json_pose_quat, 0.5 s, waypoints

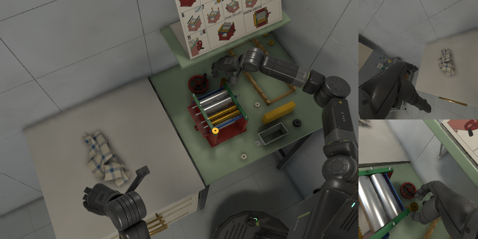R 514 -520 148, 0 0 -100, 99 -12 0, 38, tips 15 18 125, 24 71 125, 7 71 125, -10 40 66, -22 38 59. L 595 151 387, 0 0 -100, -100 0 0, 96, tips 15 12 123, 21 -106 124, 4 -106 125, -13 -107 122, -28 -104 102. Base. Camera 310 201 1329, 22 -36 -91, -89 -45 -3
{"right": {"position": [0.514, -0.520, 0.148], "rotation": [0.001, -0.748, -0.664, -0.001], "gripper": 0.038, "thumb": [0.015, 0.018, 0.125], "index": [0.024, 0.071, 0.125], "middle": [0.007, 0.071, 0.125], "ring": [-0.010, 0.040, 0.066], "little": [-0.022, 0.038, 0.059]}, "left": {"position": [0.595, 0.151, 0.387], "rotation": [0.000, -0.707, 0.707, 0.001], "gripper": 0.096, "thumb": [0.015, 0.012, 0.123], "index": [0.021, -0.106, 0.124], "middle": [0.004, -0.106, 0.125], "ring": [-0.013, -0.107, 0.122], "little": [-0.028, -0.104, 0.102]}, "base": [0.000, 0.000, 0.000]}

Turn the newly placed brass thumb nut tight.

{"right": {"position": [0.527, -0.506, 0.149], "rotation": [0.001, -0.748, -0.664, -0.003], "gripper": 0.026, "thumb": [0.018, 0.030, 0.124], "index": [0.024, 0.070, 0.125], "little": [-0.021, 0.039, 0.060]}, "left": {"position": [0.596, 0.152, 0.387], "rotation": [0.000, -0.707, 0.707, 0.000]}, "base": [0.000, 0.000, 0.001]}
